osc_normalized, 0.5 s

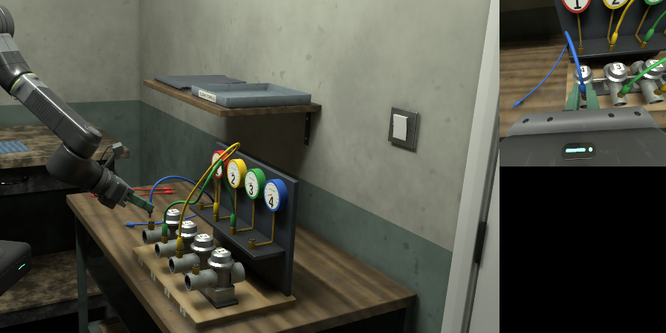R 543 0 158, 67 50 -55, 60 -80 0, 12. Base. Camera 954 -1321 648, -12 96 -27, 99 13 5

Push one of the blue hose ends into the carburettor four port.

[0.016, 0.007, -0.068, 0.000, 0.000, 0.000, 1.00, 0.000, 0.000, 0.000]
